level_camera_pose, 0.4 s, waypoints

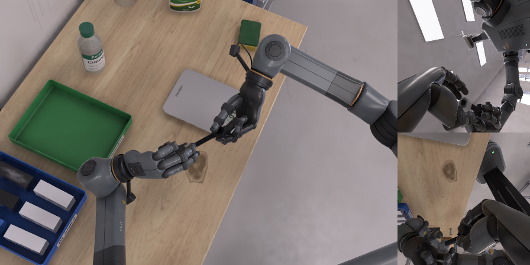R 117 968 485, -74 4 -67, 33 89 -31, 7, tips 17 37 123, 25 60 124, 6 61 124, -14 43 57. L 49 971 435, 83 -1 56, -35 77 53, 35, tips 17 -21 123, 26 -72 125, 6 -73 125, -13 -40 67. Camera 1223, 7 89 44, 100 -8 0
R529742371426504433533589469007t500500500i500500500m500500500r500500500 L512743359583499556465577553035t500500500i500500500m500500500r500500500

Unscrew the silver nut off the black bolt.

R530743371424490436562521424001t502523490i499487495m499490496 L512742359583500555445499583036t500499500m500499500
